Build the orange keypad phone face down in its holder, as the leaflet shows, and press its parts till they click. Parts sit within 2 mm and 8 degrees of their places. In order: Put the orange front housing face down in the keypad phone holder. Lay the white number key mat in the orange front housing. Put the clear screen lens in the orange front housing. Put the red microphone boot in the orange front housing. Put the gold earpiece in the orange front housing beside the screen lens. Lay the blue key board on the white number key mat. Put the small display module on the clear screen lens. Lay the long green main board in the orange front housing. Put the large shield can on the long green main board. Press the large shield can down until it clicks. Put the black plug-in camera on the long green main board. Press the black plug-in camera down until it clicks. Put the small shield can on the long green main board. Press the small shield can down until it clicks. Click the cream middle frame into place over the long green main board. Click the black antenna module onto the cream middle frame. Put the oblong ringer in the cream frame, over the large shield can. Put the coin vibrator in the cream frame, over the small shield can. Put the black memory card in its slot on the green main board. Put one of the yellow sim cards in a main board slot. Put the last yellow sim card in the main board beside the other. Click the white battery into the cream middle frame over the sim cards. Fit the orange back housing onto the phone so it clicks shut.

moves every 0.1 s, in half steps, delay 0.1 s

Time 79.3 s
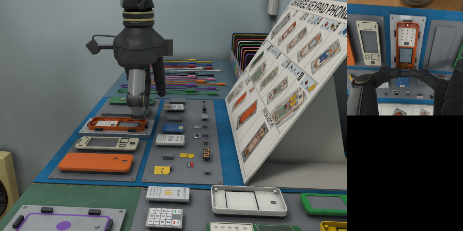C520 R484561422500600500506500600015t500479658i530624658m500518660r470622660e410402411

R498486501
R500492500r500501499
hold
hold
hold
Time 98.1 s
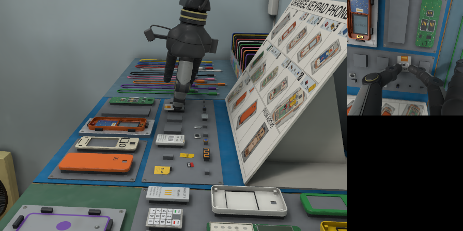C520 R503563452483599500499500600015t500480676i530622659m500518678r470623658e427422429

Ri500496503r500497503
hold
Rr500498501
R500500500i500499502r500499500
R500498500
R500492500r500500501
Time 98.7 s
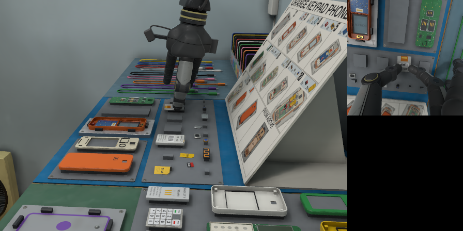C520 R503563452483599500499500600015t500480676i530619662m500518678r470618662e427422429

R500484500
R497478497i500501499
R482476480501502498500
R464478460500504494500r500501499
R451484443500504492500i500499500
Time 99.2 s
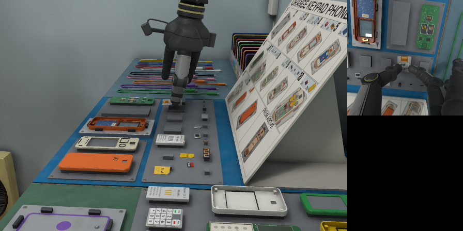C520 R501559449484599500500500600015t500480676i530619662m500518678r470618663e425418428

R446494438500504492500
R443500437502504491500i500499501r500499500
R443500435501504489500
R443498435499504490500
R446500438499504490500
